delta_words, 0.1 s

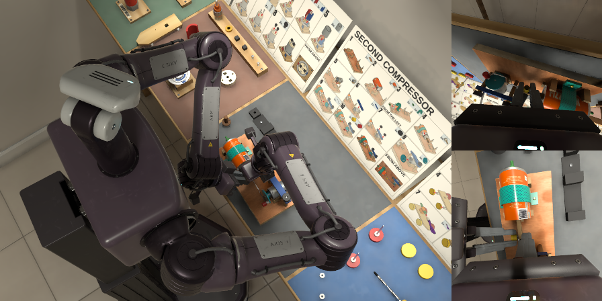R -7 1457 544, -15 98 15, 86 6 50, 0. L -41 1463 529, 67 72 17, -49 26 83, 12. Base. Camera 1516, -6 92 39, 100 7 0

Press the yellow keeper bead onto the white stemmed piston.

R right 1 down 1 away 1 tipnear 1 tipleft 1 L left 1 tipright 1 close 12 B500500500
